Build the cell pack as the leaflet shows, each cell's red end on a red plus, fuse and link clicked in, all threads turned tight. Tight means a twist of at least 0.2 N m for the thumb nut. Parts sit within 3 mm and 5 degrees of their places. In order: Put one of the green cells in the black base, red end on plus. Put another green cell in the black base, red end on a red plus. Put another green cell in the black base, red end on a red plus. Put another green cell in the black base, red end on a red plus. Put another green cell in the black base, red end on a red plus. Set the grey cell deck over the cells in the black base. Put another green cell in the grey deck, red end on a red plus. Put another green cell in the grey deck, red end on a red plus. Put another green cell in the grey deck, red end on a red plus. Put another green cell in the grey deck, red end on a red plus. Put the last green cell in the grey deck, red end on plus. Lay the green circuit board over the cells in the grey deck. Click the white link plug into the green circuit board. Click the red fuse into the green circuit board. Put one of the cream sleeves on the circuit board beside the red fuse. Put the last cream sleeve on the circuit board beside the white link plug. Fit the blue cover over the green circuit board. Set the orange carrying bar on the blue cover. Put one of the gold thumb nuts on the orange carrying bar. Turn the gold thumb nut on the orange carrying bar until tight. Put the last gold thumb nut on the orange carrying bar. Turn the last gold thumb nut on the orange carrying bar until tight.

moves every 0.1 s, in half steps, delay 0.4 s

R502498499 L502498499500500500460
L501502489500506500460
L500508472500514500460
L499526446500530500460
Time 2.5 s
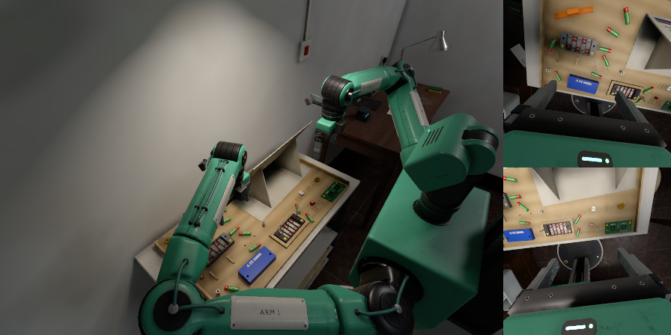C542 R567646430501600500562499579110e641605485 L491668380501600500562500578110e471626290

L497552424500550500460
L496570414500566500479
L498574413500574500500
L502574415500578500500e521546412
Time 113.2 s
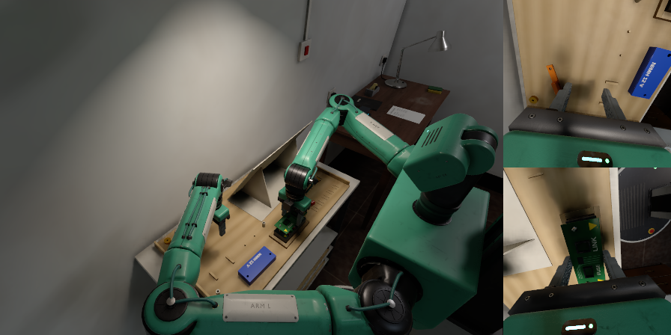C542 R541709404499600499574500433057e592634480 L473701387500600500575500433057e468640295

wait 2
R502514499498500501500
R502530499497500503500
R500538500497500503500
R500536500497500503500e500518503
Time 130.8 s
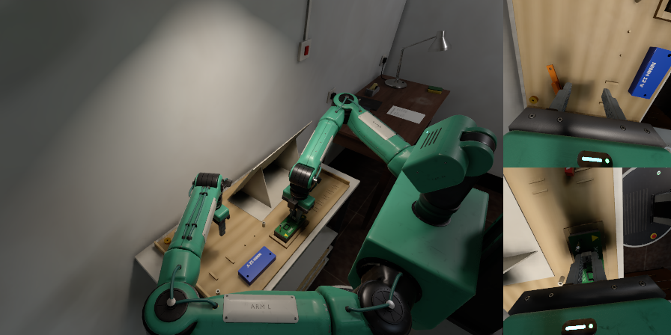C542 R546713409499600501575501434017e598634483 L473701387500600500575500433057e468640295

R502504496496498498500
R502506499
R501504502497498500500
R503504503
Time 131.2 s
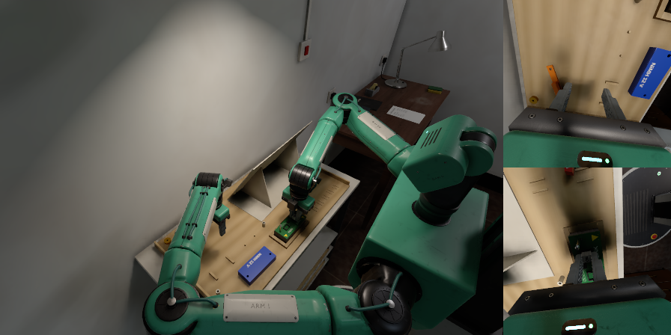C542 R546713409499600501575502434017e597634482 L473701387500600500575500433057e468640295

R501506504500498500500
hold
hold
R503504500
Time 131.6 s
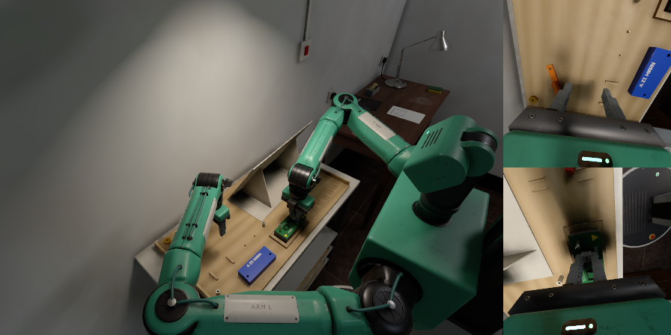C542 R546713409500600500576500435017e597634483 L473701387500600500575500433057e468640294

R500506500
R498506501
R498504501
R497504500
R496504501
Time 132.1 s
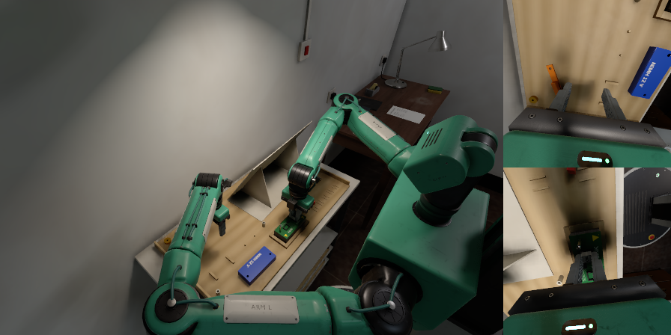C542 R545713409500600500576500435017e598635483 L473701387500600500575500433057e468640294

R496506501
hold
R498504504
hold
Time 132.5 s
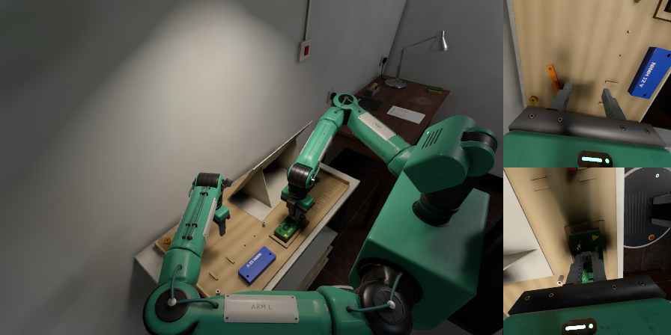C542 R545713409500600500576500435017e597635483 L473701387500600500575500433057e468640295

R497504505
R498506507
R499504508
R499504511
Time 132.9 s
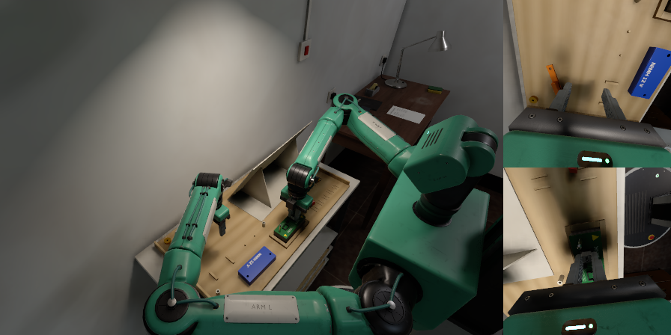C542 R545713409501600500576499435017e597635483 L473701387500600500575500433057e468640295

R500506513
R501500502500500500500
hold
R500500500
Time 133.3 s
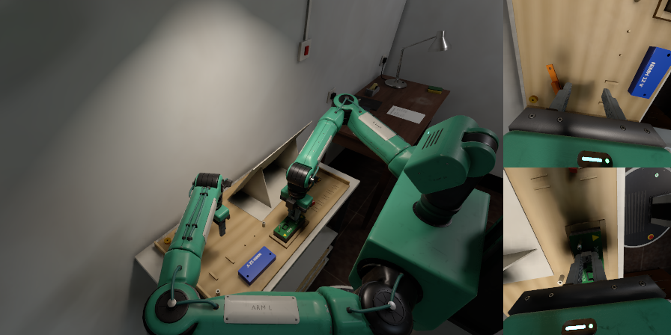C542 R545713409501600499576499435017e598635483 L473701387500600500575500433057e468640295

hold
hold
R501494502
R501490502
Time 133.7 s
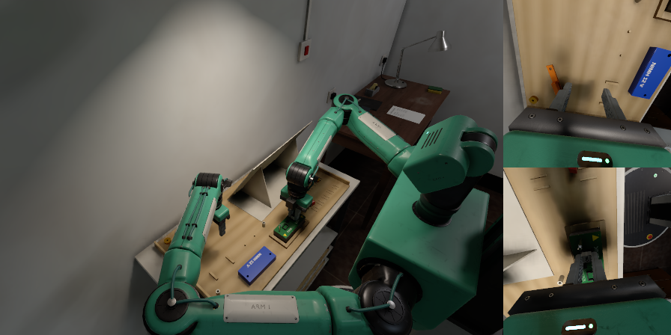C542 R545713409501600498576498435017e598635484 L473701387500600500575500433057e468640295

R500490500
hold
hold
hold
hold
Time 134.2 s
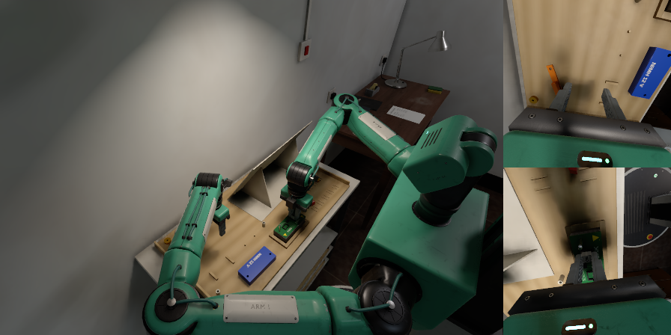C542 R545712410501600498576498435017e598635484 L473701387500600500575500433057e468640295

hold
hold
R503500497
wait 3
R504500499501502502500
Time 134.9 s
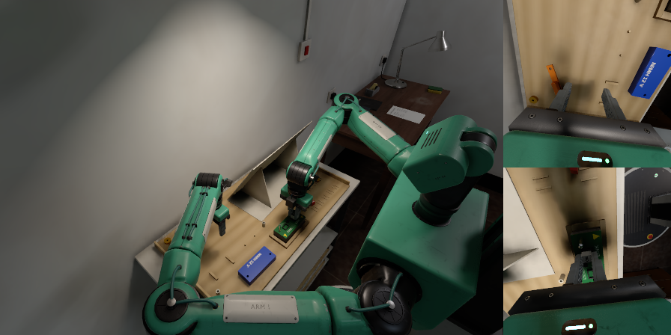C542 R544712410501600499576499435017e598634483 L473701387500600500575500433057e468640294

R507502499503504503500
R506506501504504502500
R503508500
R503510500
R503508500
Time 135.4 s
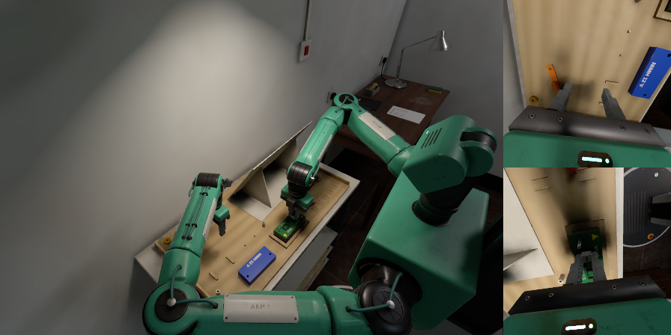C542 R545712409500600499576499435017e598634483 L473701387500600500575500433057e468640294

R503498500
hold
R502500499
hold
hold
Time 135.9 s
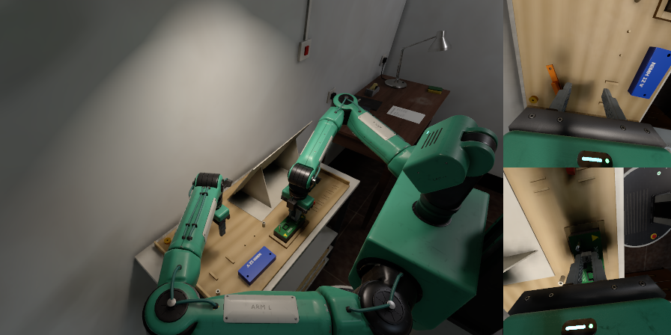C542 R545713409499600501575501434017e597635483 L473701387500600500575500433057e468640294

hold
hold
R503500500
R503502500
R503504500
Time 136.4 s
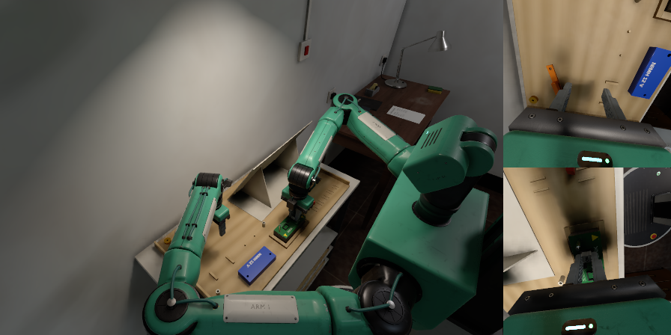C542 R545713409500600501575501434017e597635483 L473701387500600500575500433057e468640294

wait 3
R503506500
hold
R504504499
hold
R502504499
R499504498
R500504500
R501504502
R503504503
hold
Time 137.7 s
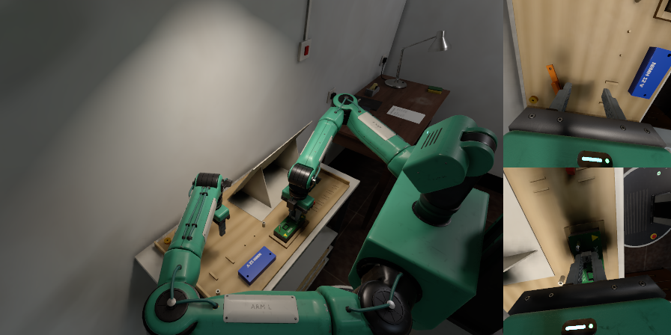C542 R545713409500600501575501434017e597635483 L473701387500600500575500433057e468640295

R504506505
R505504503
R508504501
hold
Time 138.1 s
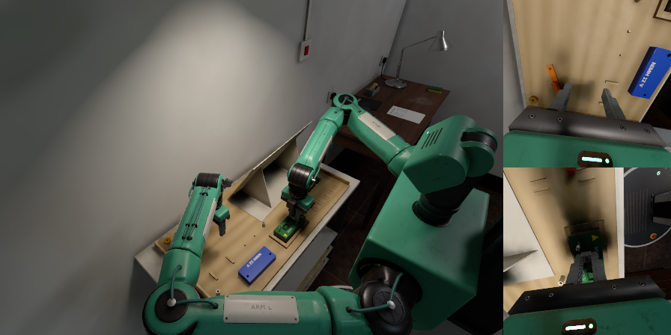C542 R545713409500600500575501434017e597635483 L473701387500600500575500433057e468640294

R506506498
R507506496
R506504495
R503504495
